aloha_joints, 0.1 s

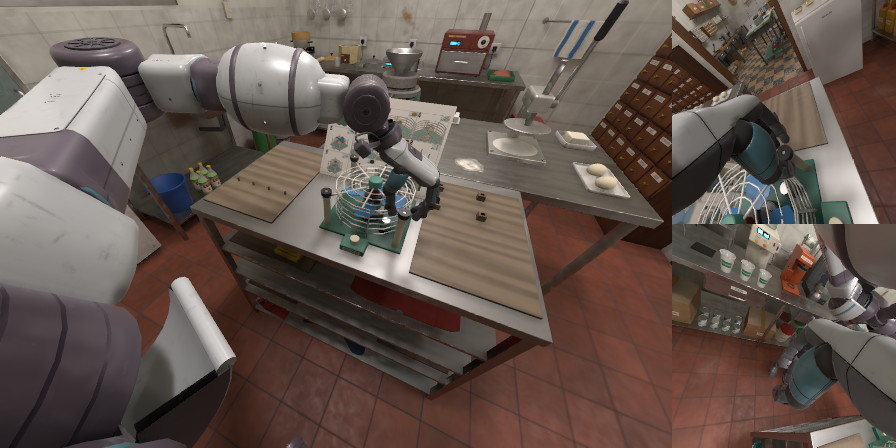R joints 167 53 -136 89 -46 115 32, 620 -439 284, 0 0 -100, -100 9 0, 36, tips 21 30 153, 30 86 155, 6 86 155. L joints 141 71 -109 124 95 -49 -2, 616 224 143, -1 1 -100, -60 80 1, 34, tips 21 -30 153, 30 -85 155, 6 -85 155. Torso joints 363. Base. Head 45 45. Camera 215 58 496, 50 50 -70, 71 -71 0
[2.463, 1.242, -1.902, 2.169, 1.667, -0.862, -0.027, 0.29, 0.021, -0.030, 0.153, 0.030, -0.085, 0.155, 0.006, -0.085, 0.155, 2.913, 0.925, -2.380, 1.558, -0.797, 2.009, 0.561, 0.30, 0.021, 0.030, 0.153, 0.030, 0.086, 0.155, 0.006, 0.086, 0.155, 0.363, 0.000, 0.000, 0.000, 0.783, 0.780]

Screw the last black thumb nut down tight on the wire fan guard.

[2.528, 1.247, -1.958, 2.262, 1.372, -0.893, 0.476, 0.29, 0.022, -0.031, 0.153, 0.030, -0.085, 0.154, 0.006, -0.085, 0.155, 2.919, 0.925, -2.378, 1.558, -0.795, 2.013, 0.563, 0.30, 0.021, 0.030, 0.153, 0.030, 0.086, 0.155, 0.006, 0.086, 0.155, 0.361, 0.000, 0.000, 0.000, 0.781, 0.780]
